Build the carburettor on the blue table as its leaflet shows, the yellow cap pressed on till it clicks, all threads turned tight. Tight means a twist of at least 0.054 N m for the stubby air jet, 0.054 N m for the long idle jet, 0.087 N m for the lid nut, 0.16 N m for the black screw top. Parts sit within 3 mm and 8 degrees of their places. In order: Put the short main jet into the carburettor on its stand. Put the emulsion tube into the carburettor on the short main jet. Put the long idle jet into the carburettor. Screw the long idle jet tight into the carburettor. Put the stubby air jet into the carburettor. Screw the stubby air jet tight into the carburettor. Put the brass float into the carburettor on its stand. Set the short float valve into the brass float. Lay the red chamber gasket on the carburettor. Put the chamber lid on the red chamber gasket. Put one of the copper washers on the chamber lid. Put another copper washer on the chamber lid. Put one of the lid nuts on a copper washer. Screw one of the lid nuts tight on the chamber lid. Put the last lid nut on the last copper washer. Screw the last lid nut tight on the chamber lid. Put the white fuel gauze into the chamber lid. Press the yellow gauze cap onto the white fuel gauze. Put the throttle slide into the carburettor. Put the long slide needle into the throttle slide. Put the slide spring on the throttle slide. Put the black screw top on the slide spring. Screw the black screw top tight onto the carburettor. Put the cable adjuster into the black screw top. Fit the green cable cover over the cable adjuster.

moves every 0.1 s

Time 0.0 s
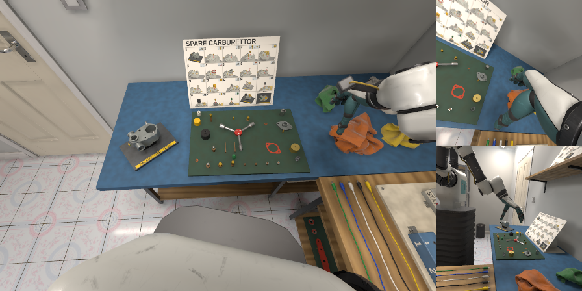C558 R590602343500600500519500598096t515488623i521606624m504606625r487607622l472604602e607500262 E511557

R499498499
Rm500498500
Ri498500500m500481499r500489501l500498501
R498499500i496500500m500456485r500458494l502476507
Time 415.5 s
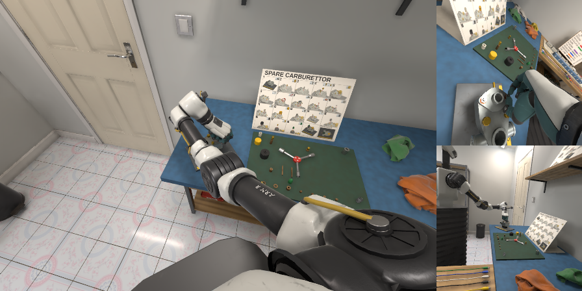C550 R506646384500600500598500481000t517536606i519557608m507543569r490540561l478540555e505597312 E474549

R500499499500476501500t500497500i500503500
R500499499500457500500
R501499499500446500500t500499500i500501500
R501498499500442500500t500503501i499497500m499500504r500500504l501499504
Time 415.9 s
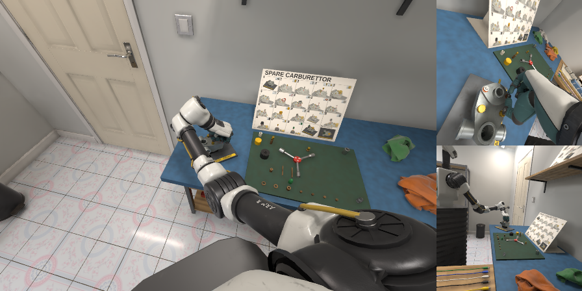C550 R506647384499600500595501531003t517533606i519559608m507543570r490540563l478540556e509610301 E474549

R501498500500440500500t501504501i500495500
R501498501501440499500i500495500
R500498500501457499500t500499500i500499500
R500499499501482500500t500502498i501497498r500501499l500500499
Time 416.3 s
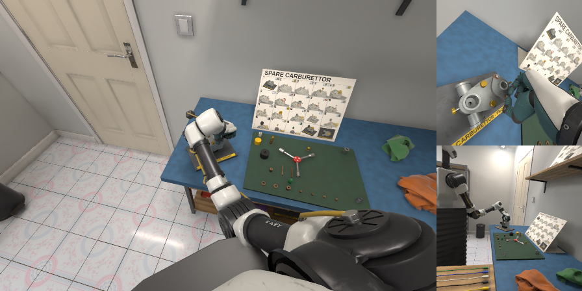C550 R507646385500600500547500588000t518536607i518557609m506543574r490540566l479539560e517621290 E474549

R499500499500516500500t500503497i501497497m500500498r500500497l500500498
R498500498500543500500t500504498i501496498m501500497l500500497
R497500497500558500500r500500497
R497499497500561500500i500496498m500500497r500500497l501500497
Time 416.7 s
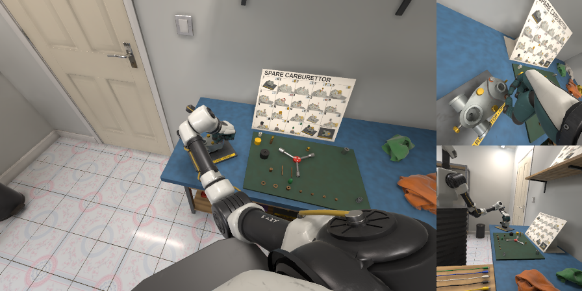C550 R506646385500600500581500559000t517536606i519556608m507543571r490540563l479539557e511616296 E474549

R498499498500559500500t501505498i500495497m500500497r500500497
R498499498500555500500i501494497m500500497r500500497l501501498
R498499498499546500500t501503499i501496499m500500499r500500499l500500499
R499499498499527500500t500501500i500499500m500500501r500500501l500500501
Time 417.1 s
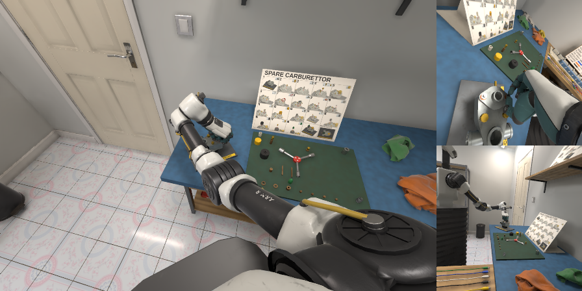C550 R506646384500600500599500489000t517536606i519557608m507543568r491540560l479539555e506600311 E474549

R499499498499503500500t500498500i500502500m500500502
R500499499500476500500t500497500i499503500
R501499499500457500500i500502500r500500501
R501498498500446500500t500499500i500501500
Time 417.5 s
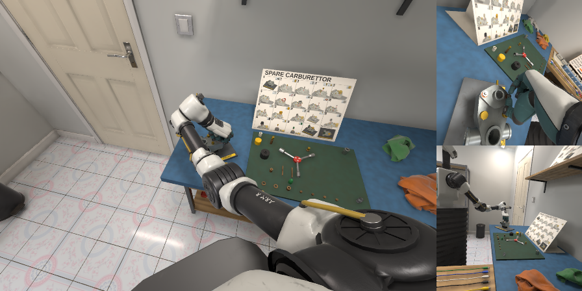C550 R506647384499600500599501511002t517534605i518559608m507543570r491540562l479539556e507606305 E474549

R501498499501442499500t501503501i500496500m500500504r499500504l500500504
R501498500501440499500t501504501i500495500
R501498501501440499500i500497500
R500498500500458500500t500499500
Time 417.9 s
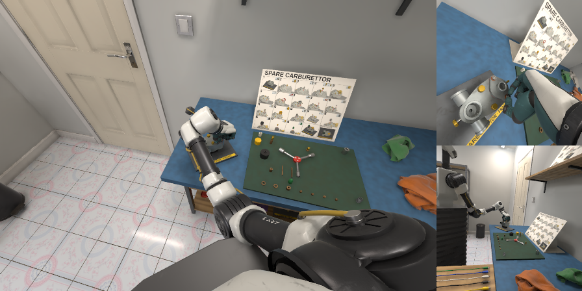C550 R506646385500600499559500581000t517536607i518557609m507543573r490540566l479539560e515620292 E474549

Rt501502498i501497498r500501499l500500499
R499500499500515500500t500502498m500500498r500501497l500500498
R498500498500543500500t500504498i501496498m500500497r500500497l501500497
R497500497500558500500m500500497r500500497
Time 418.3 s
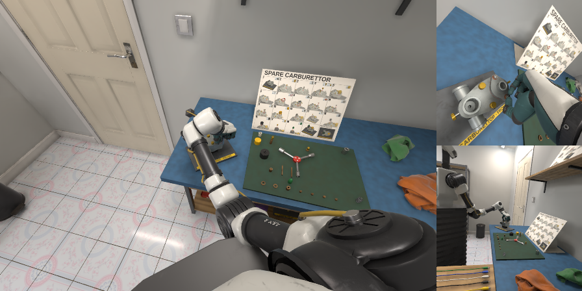C550 R506646385500600499566501575000t517536606i519556608m507543572r490541563l478539558e514619293 E474549

R497500497500561500500i500496498m500500497r500500497l501501498
R497500497500558500500t501505498i500495498m500500497l500501498
R498499498500556499500i501494497m500500497r500501497l500500498
R498499498499547499500t501503499i501496498m500500499r500500499
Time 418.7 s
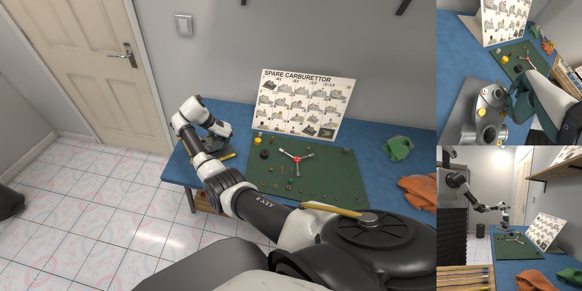C550 R506647385499600500600501503000t517536605i518557608m507543568r490541561l479540555e506604308 E474549

R499499498499527499500t500501500i500499500m500500501r500500501l500500501
R499499498500503500500t500498500i500502500m500500502
R500499498500476501500t500497500i499503500
R501499498500457500500i500502500
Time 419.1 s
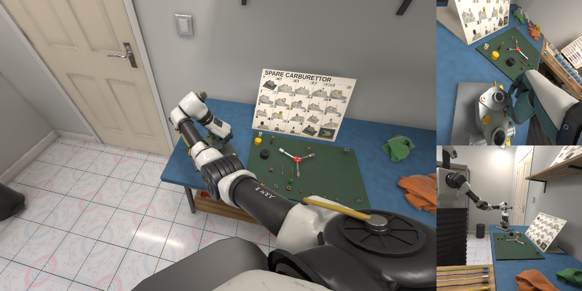C550 R506647384499600500600501494001t517535605i518559608m507543569r490541561l478540556e506601309 E474549

R501498499500446500500t500499500i500501500
R501498500500442500500t501502501i500496500m499500505r500500505l501499504
R501498500501439500500t501504501i500495500
R501499500501440499500i501495500
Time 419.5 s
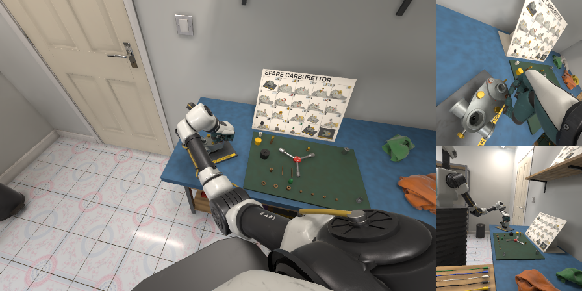C550 R506647385499600499574501567000t517535606i518558609m506543573r490540565l479539559e513617294 E474549

R500498500501458499500t500499500i500499499r500500501
Rt501501498i501497497m500501499r500500499l500500499
R499500499500515500500t500502498i500496497m500500497r500500497l500500498
R498500498500543500500t501503498l500500497
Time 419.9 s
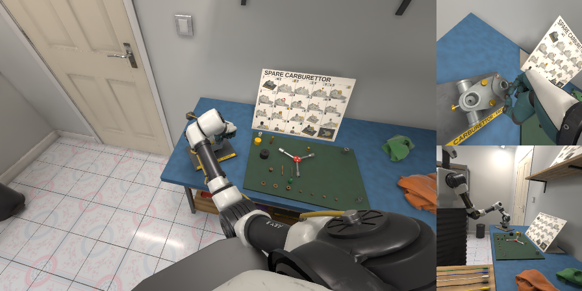C550 R506647385500600499552500586000t518535606i519556607m506543573r490541565l479539559e516621291 E474549

R497500497500558500500t500504499m500500497r500500497
R497500497500561500500t501505498i501496498m500500497r500500497l501501497
R497499497500558500500i501495498m500500497
R498499498500556500500t501505498i501493497m500500497r500500497l501501498
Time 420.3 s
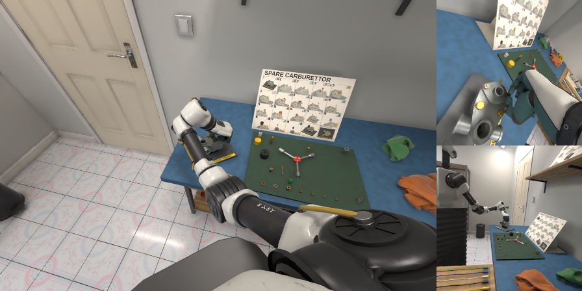C550 R506647385499600500598501522000t517536605i519557608m506543569r490541561l479540556e508608304 E474549

R498499498500546499500t501503499i501496499m500500499r500500499l500500499
R499499498499527499500t500501500i500499500m500500501r500500501l500499501
R499499498499510500500t500498500i500502500m500500502
Rt500497500
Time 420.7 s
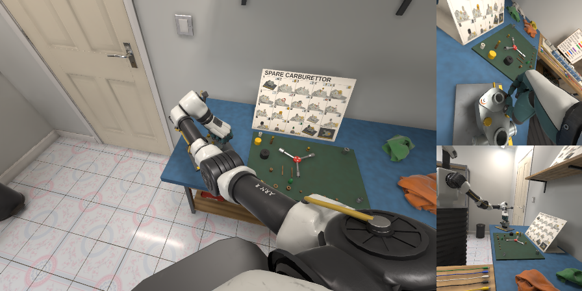C550 R506647384500600500598500480000t517536605i519558608m506543569r490540561l479539556e505597313 E474549

Ri500502500
Rt500499500
hold
Ri499501499m500500501r500500501l500500501
Rt500500501i499501500m500500502r500500502l500500502
Rt500499501m500500502
Rm500500502r500500502l501500502
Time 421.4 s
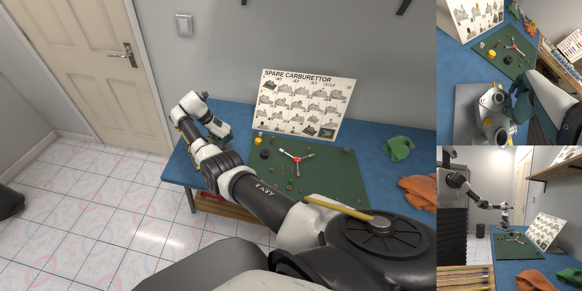C550 R506647384500600500598500479003t517534606i518561608m506543571r490540564l478539558e505597313 E474549

R500498498500499500500m500500502r500500502
R500498499500484500500m500500502r500500502l500500501
R501498499501465500500m500500502
R501499499501452500500l500500501
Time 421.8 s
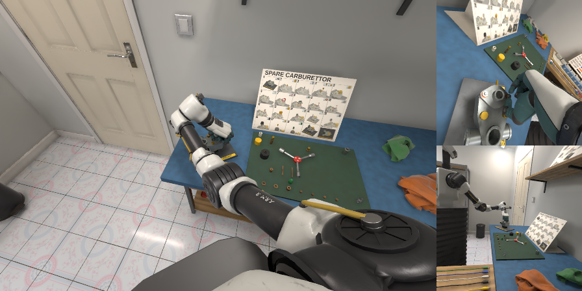C550 R506647384500600500599500510003t517533606i518561608m506543574r490540566l478539559e506603307 E474549

R501498498501445500500
R501498499500441500500t501505500i501495500
R502498500500439499500
R502498501501445499500i501495500
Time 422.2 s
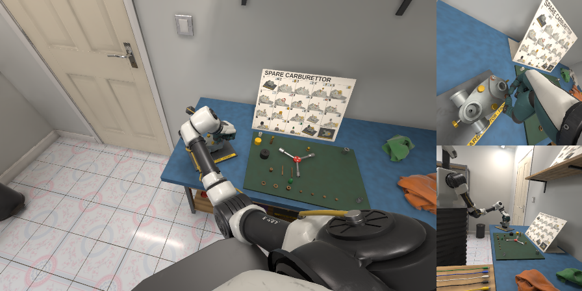C550 R507647385500600499560501580000t518536607i519557608m506543574r490540566l479539560e514618293 E474549

R500498500501467500500t500498499i500499499
R500499499501495500500t500501498i500497498m500501499r500500499l500501499
R499500499500527500500t500502498m500500497r500500497l500500498
R498500498500550500500t500504498i500496498l501500497
